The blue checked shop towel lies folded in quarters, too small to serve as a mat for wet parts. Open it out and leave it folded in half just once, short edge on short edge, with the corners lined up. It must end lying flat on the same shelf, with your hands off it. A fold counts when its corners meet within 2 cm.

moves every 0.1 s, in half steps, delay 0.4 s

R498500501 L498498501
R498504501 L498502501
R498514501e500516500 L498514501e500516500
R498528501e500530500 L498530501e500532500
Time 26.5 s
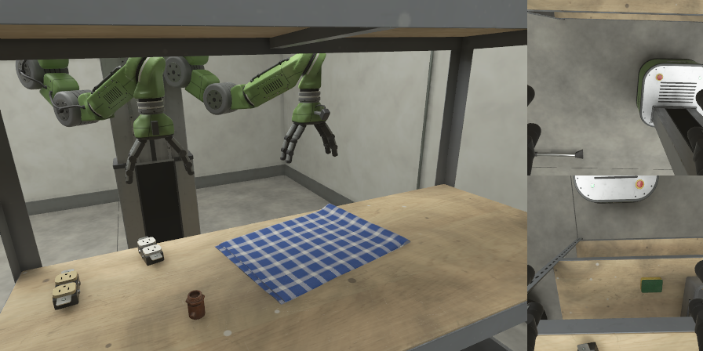C518 R432559452500600500592500538126t518426647i518574647m482574647r482426647e368521488 L530559487500600500408500462126t518574647i518426647m482426647r482574647e465520522

R498542501e498542501 L498542501e498542501
R498552501e498550501 L498550501e498548501
R498552501e498550501 L498552501e498550501
R498546501e500546500 L498546501e500548500
R496542502e500544500 L498540501e500544500
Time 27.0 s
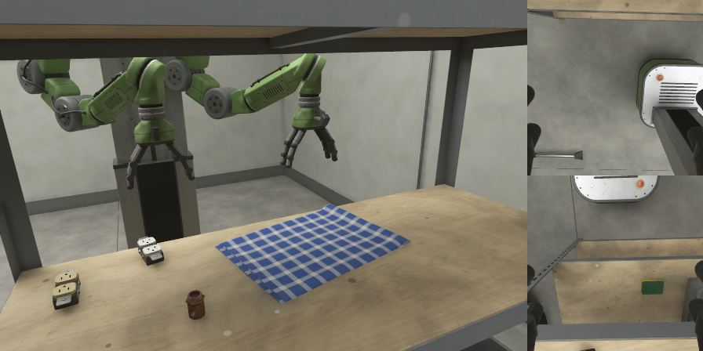C518 R432565452500600500592500538126t518426647i518574647m482574647r482426647e368526488 L530565487500600500408500462126t518574647i518426647m482426647r482574647e465526522

R497542504e500544500 L499540503e500542500
R499540503e500542500 L499540503e500542500
R498542501e500542500 L498540501e500542500
R498540501e500542500 L498540501e500542500
R498536501e500538500 L498536501e500538500
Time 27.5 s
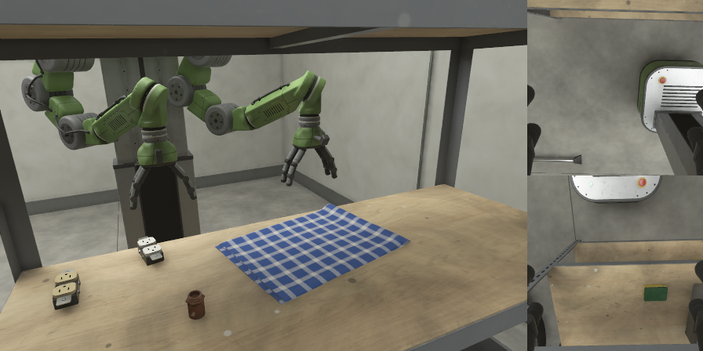C518 R432578452500600500592500538126t518426647i518574647m482574647r482426647e367539488 L530578487500600500408500462126t518574647i518426647m482426647r482574647e465539523

R498524501e501530497 L498524501e501532497
R498510501e501516497 Le501516497
Re500504500
L496500502
hold
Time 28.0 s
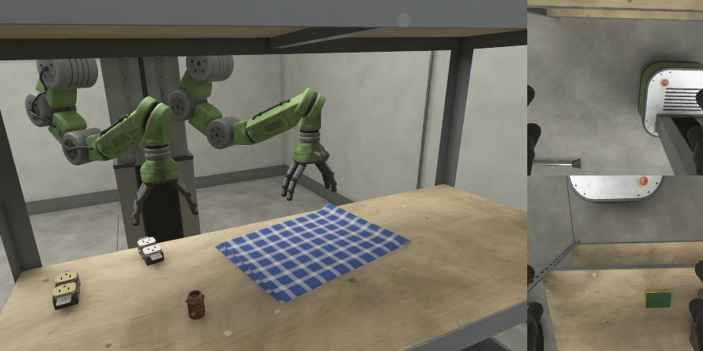C518 R432589452500600500592500538126t518426647i518574647m482574647r482426647e368550488 L530589487500600500408500462126t518574647i518426647m482426647r482574647e465549522

hold
R500496500499498498500t500501500i500499500m500499500r500501500 L501494502499506498500t500499500i500501500m500501500r500499500
R503492496496496497500t500506502i500490503m500490503r500510503 L504490500497514499500t500497500i500503500m500503500r500497500
R505484493496492497500t500502500i500498500m500498500r500502500 L508484498496526497500t500495501i500507502m500507502r500493502
R508478489496488495500t500505501i500493502m500493502r500507502e509498496 L513478496495538494500t500485504i500522505m500522505r500478505
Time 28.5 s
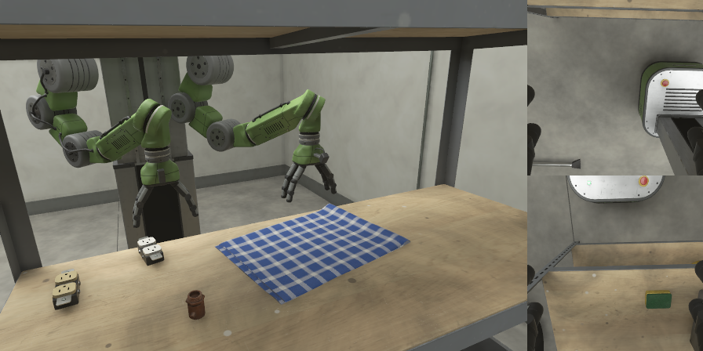C518 R432588452500600500592500539126t518426647i518574647m482574647r482426647e368550488 L530589487500600500407500462126t518574647i518426647m482426647r482574647e465550522

R511470486493482495500t500516503i500476504m500476504r500524504e511500495 L518470496492550493500t500497500i500503500m500503500r500497500
R514464482491480495500t500502499i500499498m500499498r500501498e512496492 L523464491491558491500t500498499i500501498m500501498r500499498
R516460481490478494500t500500498i500500497m500500497r500500497e514492491 L524460491492564488500t500498498i500495497m500495497r500505497e513500496
R516462481490478494500t500499497i500506496m500506496r500494496e514494491 L523460489493568486500t500497499i500502498m500502498r500498498e510496497
R515460480490478494500t500508499i500500498m500500498r500500498 L522460485493568486500t500497499i500507499m500507499r500493499e519494493
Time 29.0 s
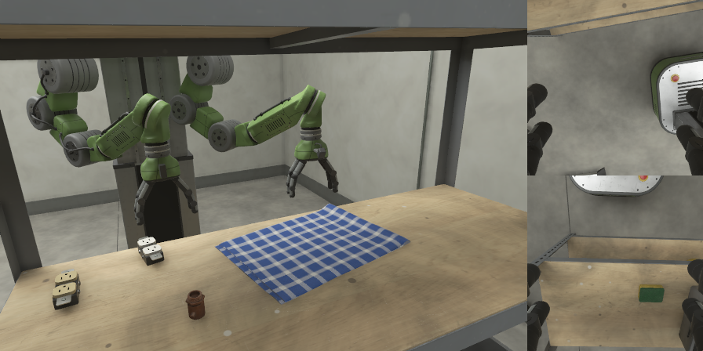C518 R434584450504600496588499547109t518436649i518561650m482561650r482439650e369550487 L533584486503600495401503489106t518563649i518440650m482440650r482560650e467550522

R515464480490478494500t500506499i500496499m500496499r500504499 L518464478495568485500t500494499i500505499m500505499r500495499e520498491
R516472479489480492500t500505500e505494497 L511470472497568484500t500490500i500504500m500504500r500496500e515500490
R518478478489482492500t500506500i500493500m500493500r500507500e502496499 L502476463498568481500t500491500i500507500m500507500r500493500e509502491
R517482476491484491500t500509500e504494498 L494482454498568481500t500493500i500505500m500505500r500495500e505504491
R517486474490484489500t500508500i500493500m500493500r500507500e501494497 L487488449498566481500t500494500i500507500m500507500r500493500e500506491
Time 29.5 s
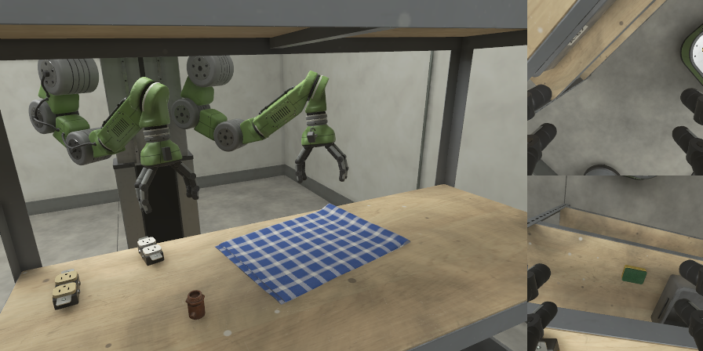C518 R439573443512599488575499566100t518443646i518558646m482558646r482442646e373547485 L540573481510598484418517554099t518558647i518443646m482443646r482557646e472549520

R517490474490484489500t500506500i500495500m500495500r500505500 L484492443499566480500t500494500i500505500m500505500r500495500e499506489
R516494477492486488500t500505500i500493500m500493500r500507500e503506496 L481494442501566479500t500495500i500507500m500507500r500493500e497506490
R516492477491486486500t500505500i500489500m500489500r500511500e499502498 L479494441500566478500t500495500e497506488
R517492474489486487500t500506500i500493500m500493500r500507500e496498502 L477492442500566478500t500494500i500507500m500507500r500493500e497508488
R518494473490484489500t500506500i500495500m500495500r500505500 L471494443502564477500t500494500
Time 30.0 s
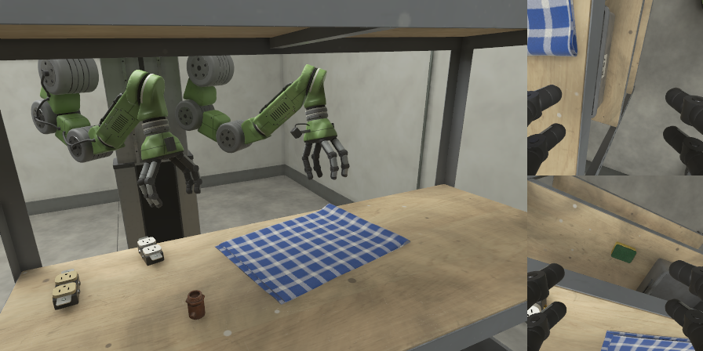C518 R444569437521596483565499576082t518453646i518550646m482550646r482450646e374546484 L539569469514596476462528588080t518547647i518450647m482450647r482550647e474550517

R521496470490484489500i500495500m500495500r500505500 L465496441502560477500i500505500m500505500r500495500
R524498466492482488500t500504500i500495500m500495500r500505500 L458498440505556478500t500496500i500505500m500505500r500495500
R527500463494480487500i500496500m500496500r500504500 L453498438508552479500t500495500i500505500m500505500r500495500
R529502459493480486500t500513498i500482497m500482497r500518497 L447498439508548480500i500505500m500505500r500495500
R530502457493480486500t500501500i500498500m500498500r500502500 L440500440509546482500t500496500i500505500m500505500r500495500
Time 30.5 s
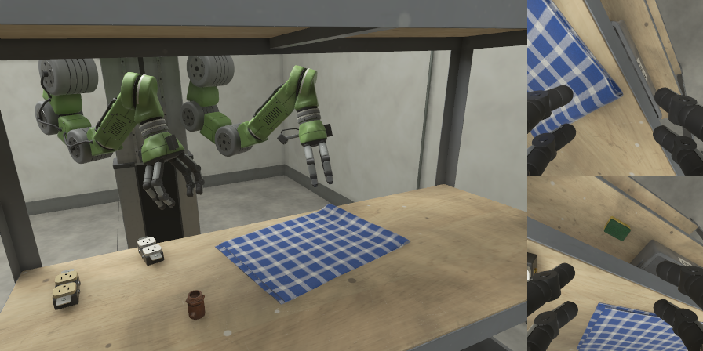C518 R450568429534592480554499584063t518461646i518540646m482540646r482460646e375547482 L532568452518593469525527593064t518538647i518459646m482459646r482541646e473553513

R528504458494480487500 L438502441510544484500t500498500i500505500m500505500r500495500
R528504460494482487500 L442502443508542485500t500491498i500512498m500512498r500488498
R526504466494484487500 L449502453507536488500t500499500i500502500m500502500r500498500
R520502473493488490500 L459502464506528490500
R514500482495492494500 L471500476505520491500i500497501m500497501r500503501
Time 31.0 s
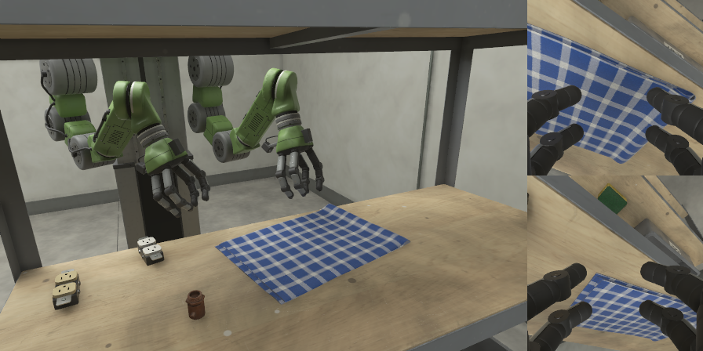C518 R460569417548586483535499594052t518465646i518534646m482534646r482466646e379549476 L517569434520593469570509571049t518532647i518467646m482467646r482533646e470556507

R507498492498494496500 L482500486502514495500
R502500499 L490498494
R500500500499500498500
hold
hold
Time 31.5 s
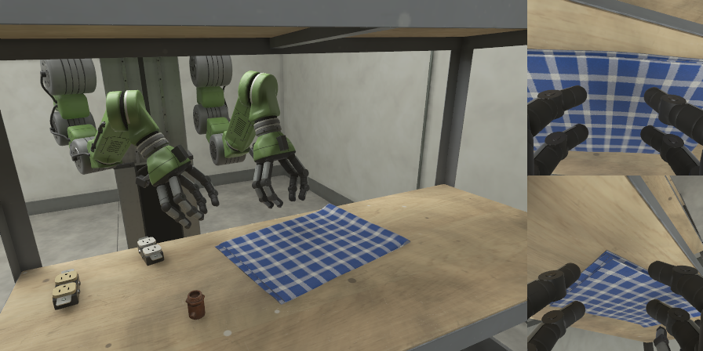C518 R465569411555582485526500596055t518464646i518535646m482535646r482465646e382551472 L508569426521593469583500555046t518531647i518469647m482469647r482531647e468557502

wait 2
R497498504
L497498504
R497498504
Re520548477
hold
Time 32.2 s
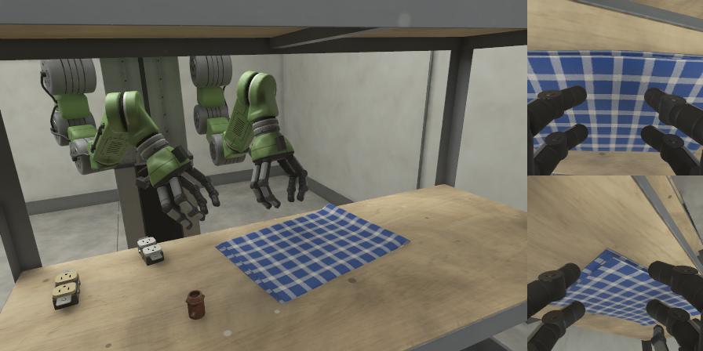C518 R465569411556582485527500596055t518464646i518535646m482535646r482465646e382551472 L508569426521593468583500555047t518531647i518469647m482469647r482531647e469557502

R498498501
R500500500t500502500i500497500m500497500r500503500 L498500501502500499500
R505502502502502499500t500508499i500488498m500488498r500512498 L497502499503500501500
R515508499505504497500t500504500i500496500m500496500r500504500 L497508495504500505500
R527514496510506497500t500504500i500495500m500495500r500505500 L499516489510500506500
R539522493514508498500t500513497i500483496m500483496r500517496 L501524484512500507500
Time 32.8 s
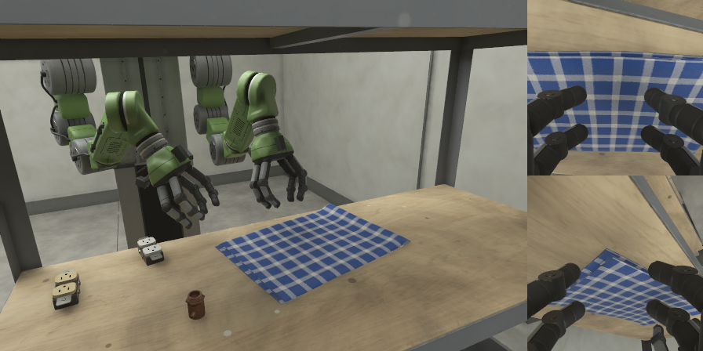C518 R465569411556582485527500596054t518465646i518535646m482535646r482465646e382551472 L508569426521593469583500555047t518531647i518469647m482469647r482531647e468557502

R546526489518510496500t500504501i500496501m500496501r500504501 L501528479515500508500
R544526490518508496500t500503501i500498501m500498501r500502501 L499530480514500511500
R538524491514508498500t500501501i500500502m500500502r500500502 L499528483513500509500
R526524494510506497500t500505501i500496501m500496501r500504501 L499524489510500506500
R515522499505504497500t500505500 L497518495
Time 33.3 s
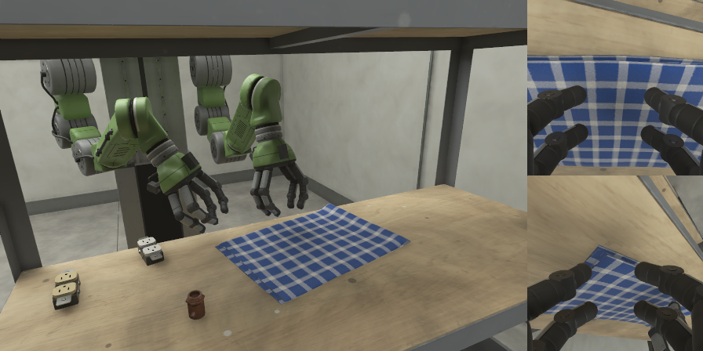C518 R473574410556582490533489594025t518478645i518519644m482519644r482481644e387552467 L508575422515596478583500555047t518531647i518469647m482469647r482531647e471553497

R505518502t500504499i500494498m500494498r500506498 L497514499501500502500
R499516503t500502500i500499500m500499500r500501500 L496512502
R497514504i500501500m500501500r500499500 L499510503
R497514504
R499514503t501498501 L498504501
